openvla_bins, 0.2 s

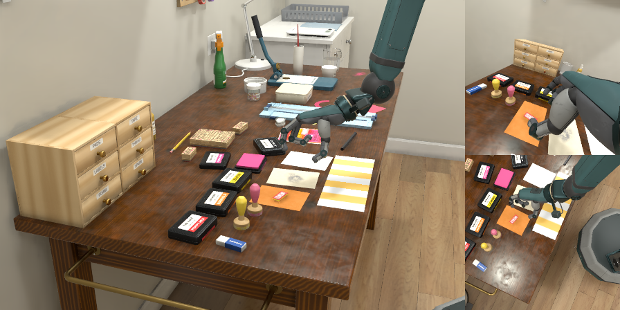R 158 -3 1235, -36 93 -2, -89 -33 31, 41, tips 15 9 117, 15 85 118, 6 43 74. Camera 606, -1 -92 -40

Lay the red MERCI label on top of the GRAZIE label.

130 125 128 130 126 129 108 128 128 128 128 128 128 128 128 128
